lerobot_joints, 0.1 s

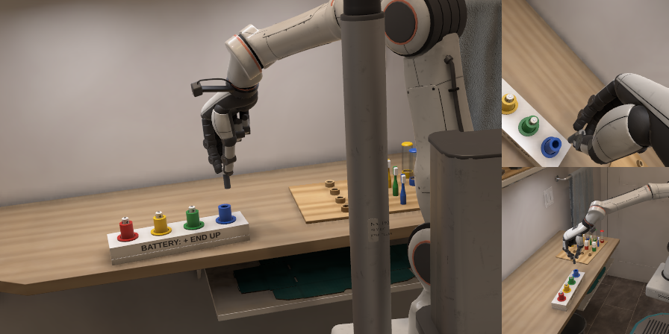R joints -36 4 103 -24 44 8, 551 349 165, 0 -1 -100, 91 41 0, 3, tips 22 54 177, 34 80 178, 9 78 178, -15 61 80, -32 59 73. Torso joints 407. Camera -914 320 639, 95 -2 -31, -4 -100 -8
{"j1.pos": -36.3, "j2.pos": 4.0, "j3.pos": 102.6, "j4.pos": -24.5, "j5.pos": 44.2, "j6.pos": 8.4, "grip.pos": 2, "thumb_x.pos": 22.0, "thumb_y.pos": 54.1, "thumb_z.pos": 176.6, "index_x.pos": 33.6, "index_y.pos": 79.5, "index_z.pos": 178.0, "middle_x.pos": 8.7, "middle_y.pos": 77.8, "middle_z.pos": 177.9, "ring_x.pos": -14.7, "ring_y.pos": 61.0, "ring_z.pos": 79.9, "little_x.pos": -31.6, "little_y.pos": 59.5, "little_z.pos": 73.0, "t1.pos": 406.6}

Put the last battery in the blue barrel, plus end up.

{"j1.pos": -37.8, "j2.pos": 4.2, "j3.pos": 105.2, "j4.pos": -24.6, "j5.pos": 40.7, "j6.pos": 11.7, "grip.pos": 0, "thumb_x.pos": 22.0, "thumb_y.pos": 60.8, "thumb_z.pos": 174.7, "index_x.pos": 32.7, "index_y.pos": 75.7, "index_z.pos": 176.8, "middle_x.pos": 8.5, "middle_y.pos": 74.1, "middle_z.pos": 176.2, "ring_x.pos": -14.8, "ring_y.pos": 61.3, "ring_z.pos": 79.4, "little_x.pos": -30.9, "little_y.pos": 59.5, "little_z.pos": 73.1, "t1.pos": 406.6}
